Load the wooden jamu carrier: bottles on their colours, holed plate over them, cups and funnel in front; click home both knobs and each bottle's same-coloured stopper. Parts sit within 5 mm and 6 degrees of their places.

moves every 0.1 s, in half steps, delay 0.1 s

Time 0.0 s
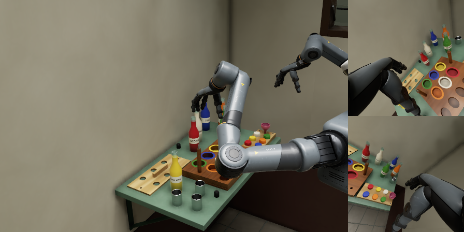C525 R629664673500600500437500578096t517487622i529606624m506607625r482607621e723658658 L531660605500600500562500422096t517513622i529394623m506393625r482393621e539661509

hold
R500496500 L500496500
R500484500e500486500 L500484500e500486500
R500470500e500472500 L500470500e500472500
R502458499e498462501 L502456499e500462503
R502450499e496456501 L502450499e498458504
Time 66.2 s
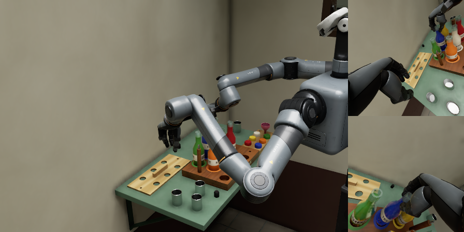C525 R531694641489599513446483583015t516531623i525563624m506562624r486543556e627636659 L492675565501600500542500409031t516477623i526429624m506429625r487459566e556671489

R502520499
R502518499
R500514500e496500495
Re499494498
hold
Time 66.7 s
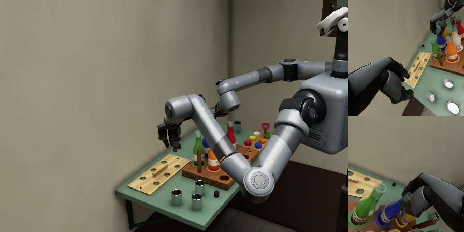C525 R531698641489599513447483583015t516531623i525563624m506562624r486543556e626638658 L492675565501600500542500409031t516477623i526429624m506429625r487459566e556671489

hold
R500502500
R500504500t503518494i499489496m500493497 Lt500499500i500501500m500502500
Rt501506499i500496499m500497499 L499506508t501498500
Rt500499500i500501500m500501500 L496514521t501489498i500505499m500505498r500500498
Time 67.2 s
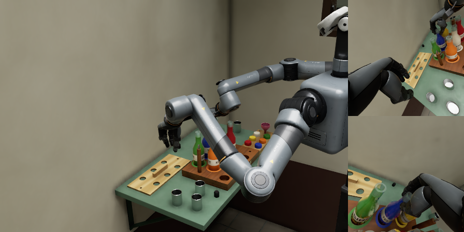C525 R531699641489598513447483583015t516531623i525563624m506562624r486543556e626637658 L492675565501600500542500409030t517476623i526430624m506430625r487459566e557671489

R500506500499500498500t500499500i500501500m500501500 L491528540498496501500t500500501i500499500m500501500r500501500
R500504500t500499500i500502500m500502500 L489542557496492498500t501492499i500504500m500505499r500500499
Rt500498500i500502500m500502500 L486552572493484495500t500504501i500499501m500499501r500500501
R500498500t500494500i501505500m500505500r500499502 L483558582492478493500r500500501
R500488500t501494500i501506500m500507500r500499505 L483564588492472493500
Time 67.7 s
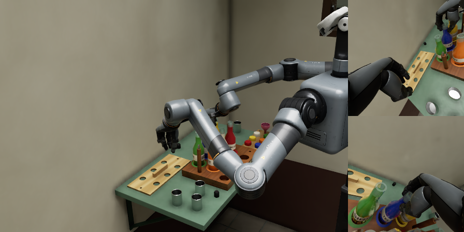C525 R531699641490599513446484583021t516528623i525566625m506566624r486543556e626638658 L490686579504600496549495413022t517471623i525432624m506433624r487460566e551670493

R501476502i500504500r500497506 L483566588491470492500
R505458506m500502500r500498506 L483566588489470493500
R513442513r500499505 L481568586489468493500
R530438532499496498500r500500504 L481570586491470492500
R549446553498490497500 L481570586492472493500
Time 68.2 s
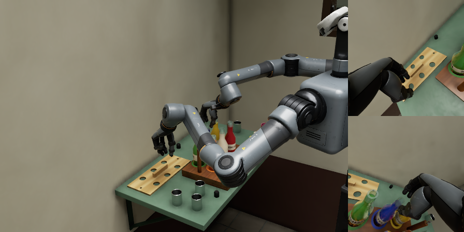C525 R533689643490599513446483583032t517523623i526571625m506571624r487540565e627633660 L485704602514598489570482431026t517474623i525431625m506432624r487460567e539670510

R564460569493484495500 L484570586492478496500
R571472577492482493500e596490564 L486568585495482497500
R573480580494480492500e603496556 L488560576
R573484580495480494500e603494546 L488554563500496500500
R572488578494480492500e605498537 L491542543
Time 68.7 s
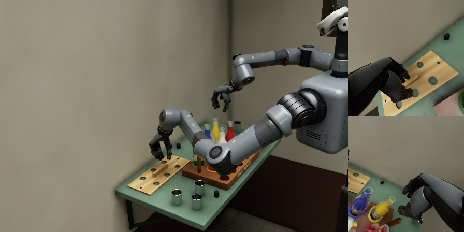C525 R551680662493600507433490574032t517523623i526571625m506571624r487540566e650628676 L481721623520597486579475443026t517474623i525431625m506432624r487460567e536675535

R572492578494480492500 L494530525
R573494580494480492500 L499518511
R574492581494482492500
R572492581495484494500 L500502500
R570494579496486495500
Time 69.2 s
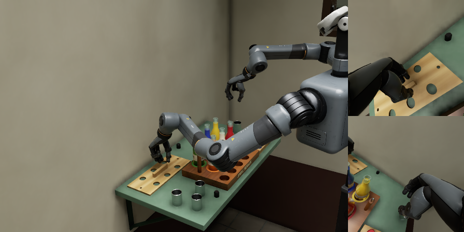C525 R570678683498600501421498561032t517523623i526571625m506571624r487540566e676627683 L480727628520597486579476444026t517474623i525431625m506432624r487460567e536676543

R571496577498492497500
R567496572
R557496562
R544496549
R529498533
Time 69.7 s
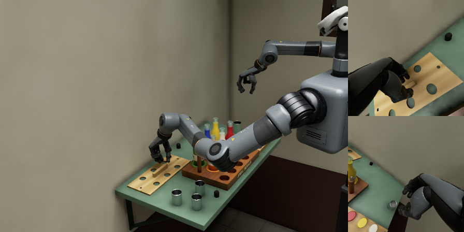C525 R587677702500600499418500557032t517523623i526571625m506571624r487540566e695626681 L480727628520597486579476444026t517474623i525431625m506432624r487460567e536676543

R518498519
R509500508
hold
hold
L500510503t500498500i500501500m500501500
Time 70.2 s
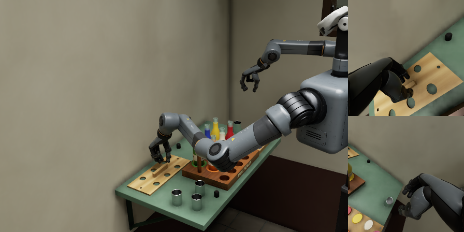C525 R591676705500600499418500557032t517523623i526571625m506571624r487540566e699626680 L480727628520597486579476444026t517474623i525431625m506432624r487460567e536676543

L500522503t500493499i500504499m500503499r500500499
L500532503t500498500i500502500m500501500r500499500
L501536502t500501500i500500501r500500501
L500524500i500499501r500500501
L500510500i500499500
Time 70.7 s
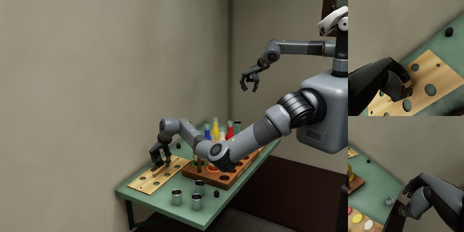C525 R590676705500600499418500557032t517523623i526571625m506571624r487540566e699626680 L480734629520597486579475444022t517472623i525433625m506433624r487460567e538678544

L500502500
hold
hold
L500500500t500496500i499506500m500505500
hold
hold
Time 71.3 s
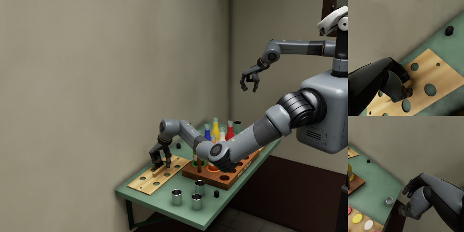C525 R590676705500600499418500557032t517523623i526571625m506571624r487540566e699626680 L480735629520597486579476444020t517472623i525435625m506435624r487460567e538678544

Lt500497500i499506499m500505500
Lt500497500i499506499m500505500
Li500501500m500505500
Lt500494498i500503499m500502498r500500499
Lt502479493i499509497m500508496r500500497
Lt504467485i499516493m500514492
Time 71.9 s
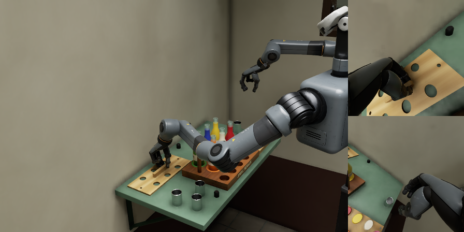C525 R590676705500600499418500557032t517523623i526571625m506571624r487540566e699626680 L480735629520597486579476444012t517469624i525440625m506441625r487460567e538678544

Lt505465483i499518492m500516491r500500497
L500496500i498519492m500517491r500500497
L500490500r500500497
L500478500r500500497
L500468500r500500497
